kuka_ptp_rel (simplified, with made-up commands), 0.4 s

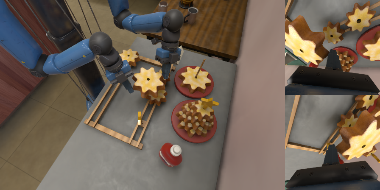R joints -34 -8 128 -13 -97 60, 408 -53 176, 44 3 -90, 45 86 25, 0. L joints -5 4 115 22 -102 -12, 486 99 177, 23 -39 -89, 44 86 -26, 0. Torso joints 828. Base. Camera 661 -264 712, -32 36 -88, 78 62 -3

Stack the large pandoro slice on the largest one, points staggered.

R: PTP_REL {A1 -1.13, A2 12.51, A3 -10.38, A4 3.64, A5 -0.82, A6 -7.94}
L: PTP_REL {A1 10.06, A2 3.28, A3 -0.62, A4 0.08, A5 -2.73, A6 1.03}
